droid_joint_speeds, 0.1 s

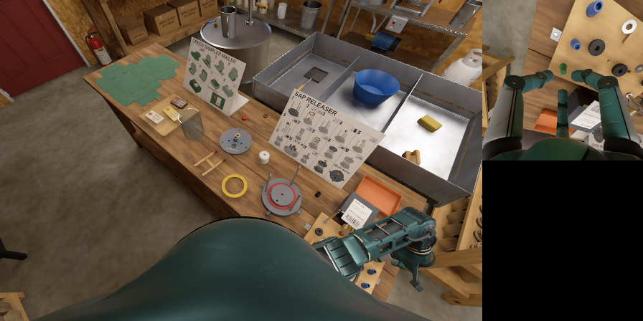R joints 68 33 61 -37 -78 -111, 206 -498 103, 0 0 -100, 71 71 0, 35, tips 0 -26 152, 22 13 152, -22 13 153. Torso joints 781. Base. Head 1 57. Camera 100 2 862, 54 1 -84, 3 -100 0

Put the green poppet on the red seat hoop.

[0.02, 0.01, -0.29, -0.05, 0.17, 0.23, 0.76, 0.000, 0.000, 0.000, 0.000, 0.000, 0.000, 0.000, 0.000, 0.000, 0.000, 0.000, 0.000, 0.00, 0.00, 0.00]
